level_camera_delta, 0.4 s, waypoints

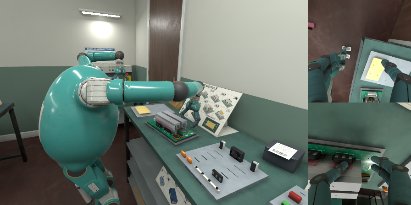R 223 416 868, -20 96 -20, 71 1 -70, 54, tips 0 -36 145, 12 35 146, -12 35 147. L -275 264 1269, -1 100 0, 83 1 56, 105, tips 0 62 145, 12 -61 147, -12 -61 147. Base. Camera 482, 1 31 95, 100 -2 0

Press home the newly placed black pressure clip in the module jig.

R501497499497501498499t500500501i500500500m500500500 L501499500500500500501t500500500i500500500m500500500 B500500500
